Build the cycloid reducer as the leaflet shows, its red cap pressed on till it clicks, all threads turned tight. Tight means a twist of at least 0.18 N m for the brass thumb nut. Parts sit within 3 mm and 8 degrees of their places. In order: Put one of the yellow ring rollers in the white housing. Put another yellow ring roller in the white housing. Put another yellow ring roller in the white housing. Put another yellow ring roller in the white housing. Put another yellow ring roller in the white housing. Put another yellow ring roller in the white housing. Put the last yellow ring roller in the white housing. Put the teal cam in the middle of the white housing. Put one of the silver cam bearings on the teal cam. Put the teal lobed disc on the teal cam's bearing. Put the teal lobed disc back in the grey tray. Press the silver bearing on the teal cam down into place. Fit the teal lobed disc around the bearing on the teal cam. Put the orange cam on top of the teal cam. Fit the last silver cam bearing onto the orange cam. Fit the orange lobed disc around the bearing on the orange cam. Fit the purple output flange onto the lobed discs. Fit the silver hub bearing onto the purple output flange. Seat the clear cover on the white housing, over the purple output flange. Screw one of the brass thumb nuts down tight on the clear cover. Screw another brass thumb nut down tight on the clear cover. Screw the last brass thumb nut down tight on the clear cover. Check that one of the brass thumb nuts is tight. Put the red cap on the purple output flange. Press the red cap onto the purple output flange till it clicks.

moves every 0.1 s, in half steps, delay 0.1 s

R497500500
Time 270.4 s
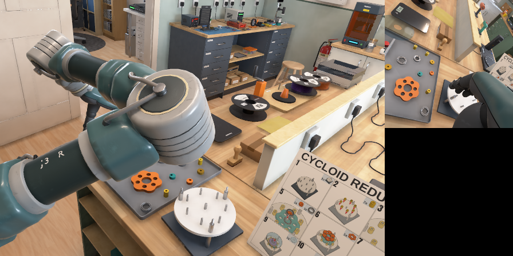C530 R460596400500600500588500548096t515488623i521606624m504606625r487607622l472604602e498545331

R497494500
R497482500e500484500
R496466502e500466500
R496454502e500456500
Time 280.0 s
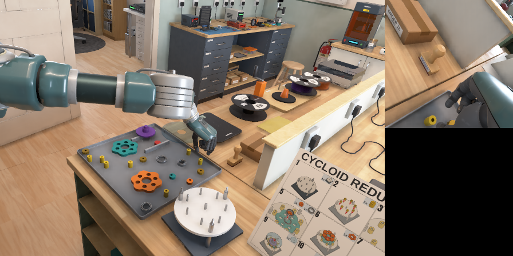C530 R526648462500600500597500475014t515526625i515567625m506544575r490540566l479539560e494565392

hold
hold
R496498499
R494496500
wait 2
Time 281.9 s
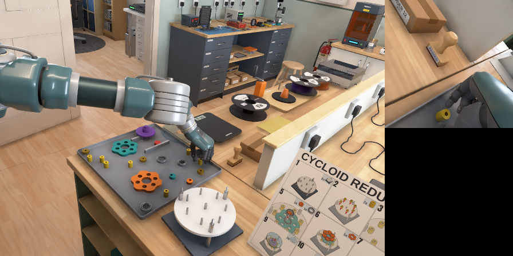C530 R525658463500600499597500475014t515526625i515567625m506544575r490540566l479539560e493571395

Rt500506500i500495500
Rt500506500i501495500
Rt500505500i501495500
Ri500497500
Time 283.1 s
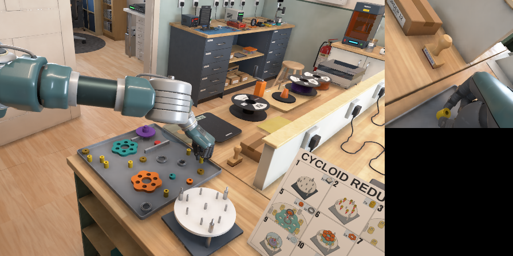C530 R525654461500600499597500476001t515536624i516560625m506544569r490540561l479540555e493569393

R507450406
R508456394m500500497r500501497l500501498
R507462390498500501500
R505464389m500500497
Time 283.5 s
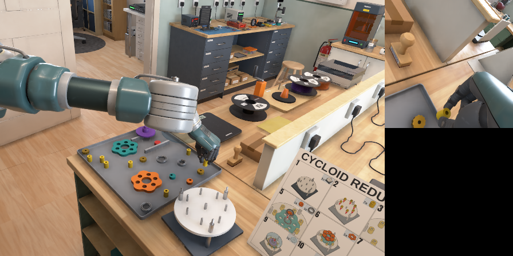C530 R527644441500600500597500476002t515536624i516560625m506544566r490540558l479540553e495562374

R507464392m500500497r499501499l500501499
R507464392
R507464392
R507462392m500501499r500502499l500501499
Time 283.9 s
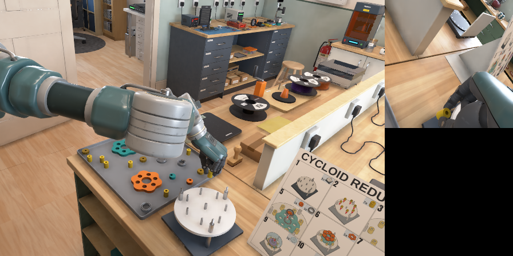C530 R529637418500600499597500476002t515536624i516560625m506544563r490541557l478541552e492559351

R507464392
R507464392
R507470392
R507480392
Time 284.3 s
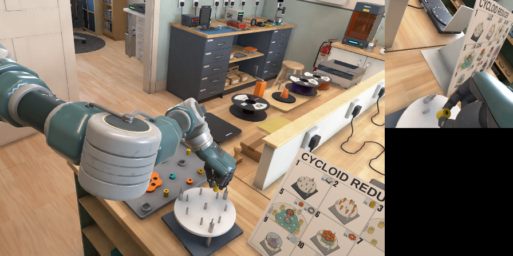C530 R532629396500600499597500476002t515536624i516560625m506545562r490543556l478542551e481559329

R505506412
R504534445
R500540477
R499522496
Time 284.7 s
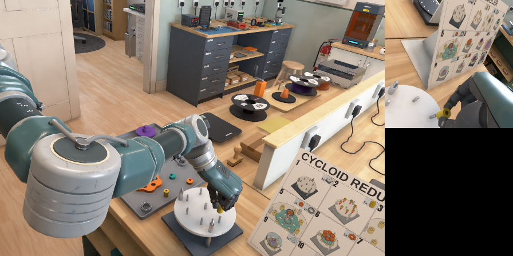C530 R533632380500600498597500476002t515536624i516560625m506545562r490543556l478542551e470561316

hold
hold
R496498499
hold
hold
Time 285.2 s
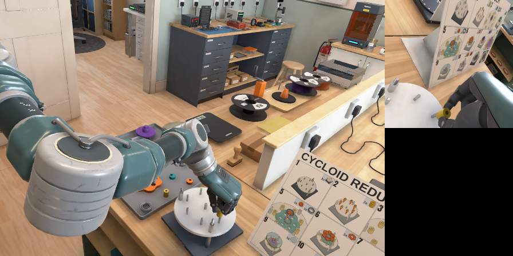C530 R533634380500600498597499476002t515536624i516560625m506545562r490543556l478542551e470561316

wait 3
R499500502501500496500
R501502504502500494500
R499504504
R498506501
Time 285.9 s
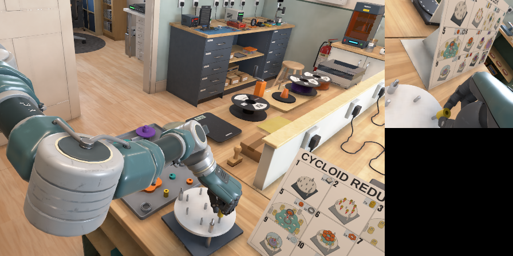C530 R534634380502600499597497475002t515536624i516560625m506545562r490543556l478542551e470561316

R498508499
R498510499
hold
R496502501
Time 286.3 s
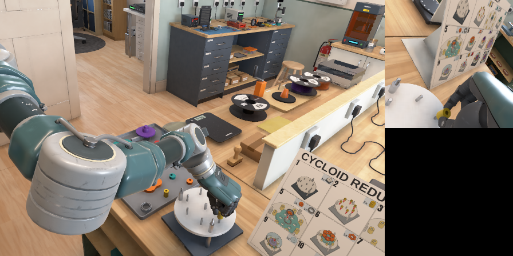C530 R534636380502600499597497476002t515536624i516560625m506545562r490543556l478542551e471561317

hold
hold
R498506499
R498512499
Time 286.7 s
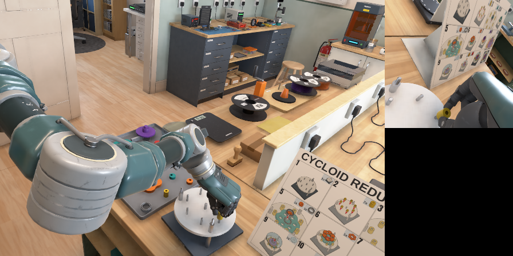C530 R534637380503600499597497475002t515536624i516560625m506545562r490543556l478542551e471561317

R498516499
R496516501
R496514501
R496508501
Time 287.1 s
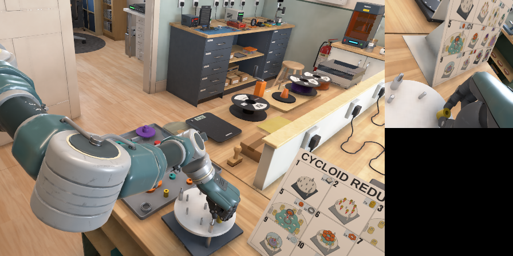C530 R534640380502600499597497475002t515536624i516560625m506545562r490543556l478542551e472561318

R498502501
R498500501
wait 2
Rt502511497i501489497
Rt501504499i501496499
Rt500499500i500501500
Rt500499500
Rt500498500i500501500
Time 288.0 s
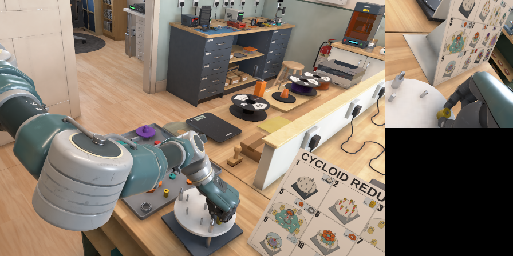C530 R534641380502600499597497475005t515534625i515562625m506545562r490543556l478542551e473561318

R496498499t500498500i500502500
Rt500493500i499506500m500500502r500499501l500499501
Rt500493500i499506500m500497504r500499502
Ri499503500m500499505r500498506l501498505
Rm500499508r500499504l501499504
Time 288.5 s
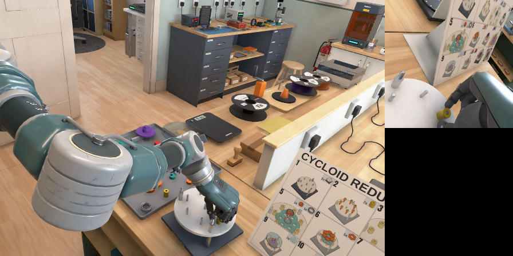C530 R534641380502600499597497475012t515528625i515567626m506545564r490542557l478541551e472561318

Rl501499506
Rm500500505r500498503
R498492501r500498503l500499504
R496474507m500500502r500499503l500500502
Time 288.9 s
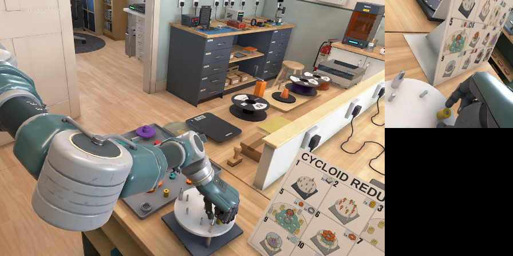C530 R534641380502600499597497475014t515526624i515568626m507543572r490541562l479540558e472561318

R494456521501502498500r500500502
R487456552500504500500
R482466582500506500500r500501501
R480488605500508500500r500501501
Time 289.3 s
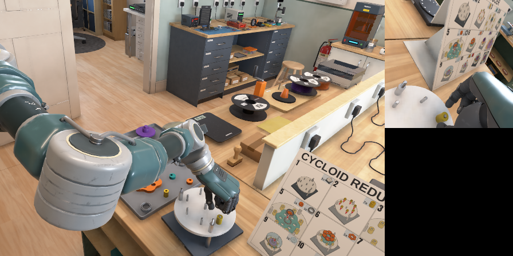C530 R533634385503600499597497474014t515526624i515568626m507543573r490539565l478539560e474561319

R476506610499510502500
R476516612499510502500
R474516609500508500500
R474516609500508500500
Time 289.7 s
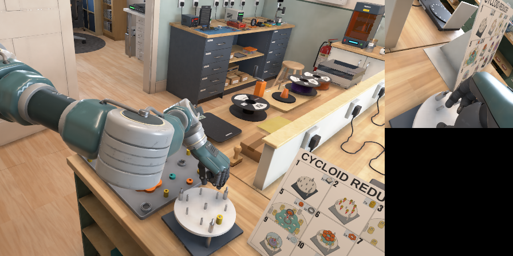C530 R529634407502600499595498468014t515526624i515568626m507543573r490540566l478539560e486560338

R474516609500508500500
R476516612500508500500e531482628
R476518612502508501500e521480629
R478514610502510501500
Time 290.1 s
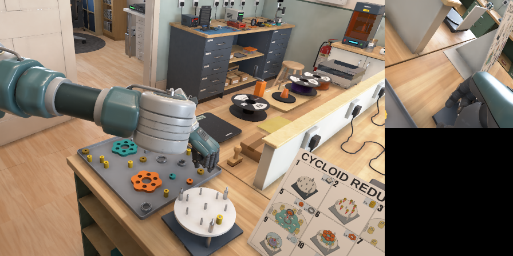C530 R523639430501600499593499463014t515526624i515568626m507543573r490540566l478539560e494561362

R474518609499510502500
R474516609500508500500
R474518609500508500500
R475520607502508501500
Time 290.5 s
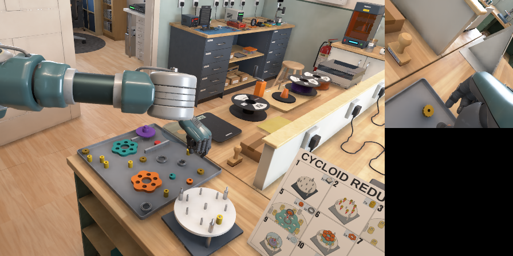C530 R519642453500600499590499456014t515526624i515568626m507543573r490540566l478539560e495562388

R477524602502508501500
R481532578
R487536550501504498500
R494524521
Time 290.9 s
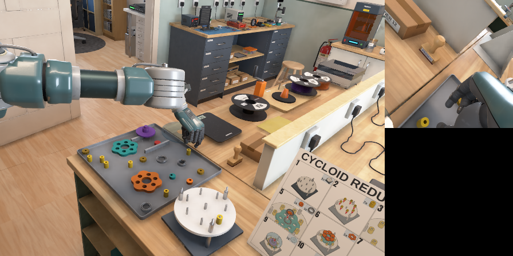C530 R514648474499600499588501452014t515526624i515568626m507543573r490540566l478539560e489568408

R496508505
hold
hold
R496514501500498500500
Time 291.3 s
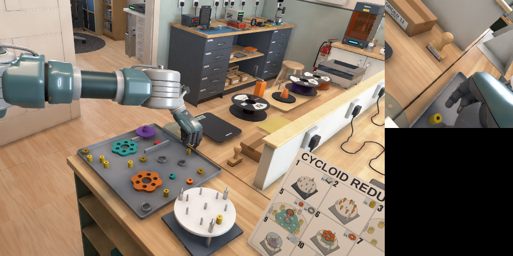C530 R514651476500600500587500451014t515526624i515568626m507543573r490540566l478539560e487570412

R496530501
R496536499
R496526499
R496514499
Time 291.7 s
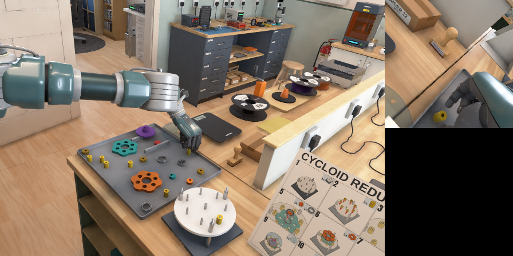C530 R514656476500600499587500451014t515526624i515568626m507543573r490540566l478539560e486573413

hold
hold
Rt500503500i500496500
Rt501505500i501494500
Rt501505500i501494500
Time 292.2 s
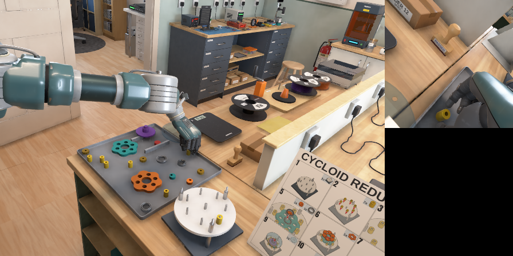C530 R514658476500600500587500451013t515527624i515567626m507543573r490540566l478539560e486574413

Rt500505500i501494500
Rt500504500i501494500m500500501
Rt500504500i501494500
Rt500503499i500496499
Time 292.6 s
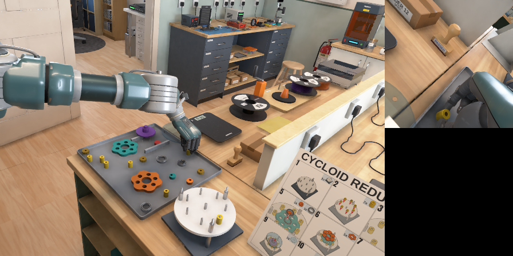C530 R514658476500600500587500451005t515532625i516560626m507543574r490540566l478539560e486574413

Rt501509497i501491497m500500498r500500498l501500498
Rt502514495i502487494m500500497r500500497
Rt502515495i502487495m500500497l501500497
R499494498t502516495i503486495m500500497r500500497
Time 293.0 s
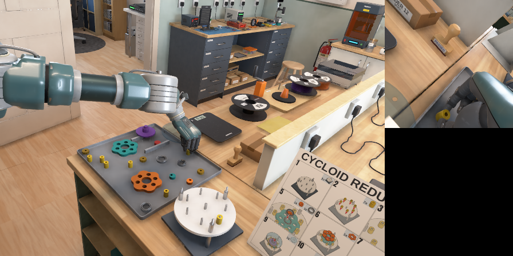C530 R514658476500600500587500451003t515533624i516558626m507543573r490540564l479540558e486574413

R498478491500498500500i502486495m500500497r500500497l500500498
R499458481m500500497r500500497l500500498
R501448452500496500500t502514496i502485495m500500497r500500497l500500498
R502450423500492500500
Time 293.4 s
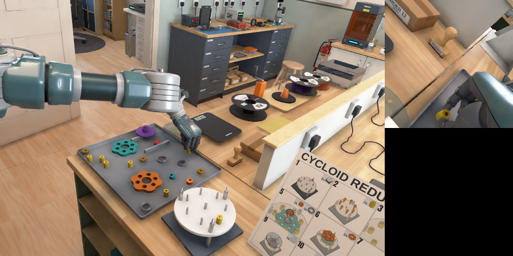C530 R514654475500600500588500452002t515534624i516558625m507543569r490540561l479540555e487571410

R503460403500490500500m500500497r500501497l500501498
R505466397499490502500
R505470397499490502500t503515495m500500497l500501498
R505470397500490500500
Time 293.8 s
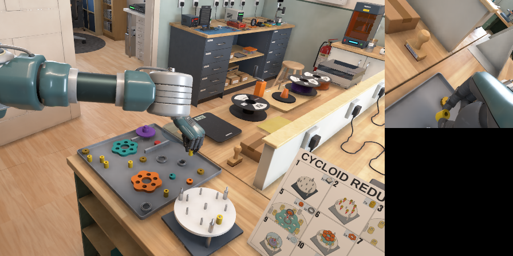C530 R515645456500600500591500458002t515533624i517558626m507544566r490541558l479540553e494564391

R505472397500490500500m500501498r499501499l500501498
R506470395498490499500
R506470395498490499500
R505470397500490500500m500501499r500502499
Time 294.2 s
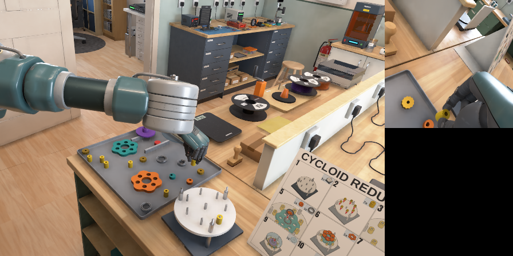C530 R517639435500600500594500465003t515534624i517558626m507544563r490542556l478542551e495559367

R505472397499490502500
R506472395499490502500
R505470397500490500500
R505470397500490500500
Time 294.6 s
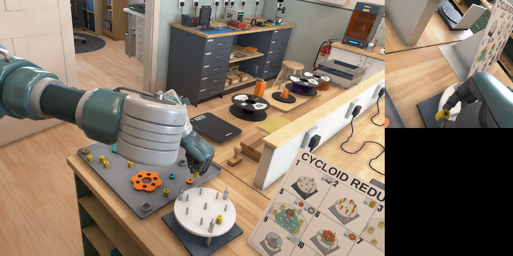C530 R519633413499600500596501472003t515534624i517558626m507545563r490543556l478542551e488558342

R505470397500490500500
R507472398500490500500
R506486400500490500500
R506502408500490500500
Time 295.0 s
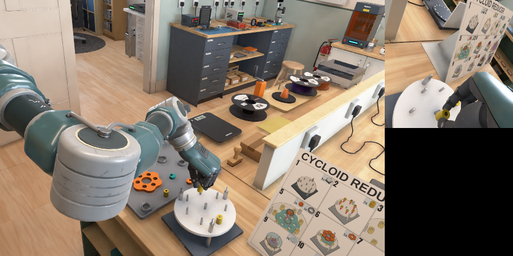C530 R521627392499600500598501479003t515534624i517558626m507545563r490543556l478542551e473561319

R502526436e445516455
R499540466499496498500
R498532491
hold
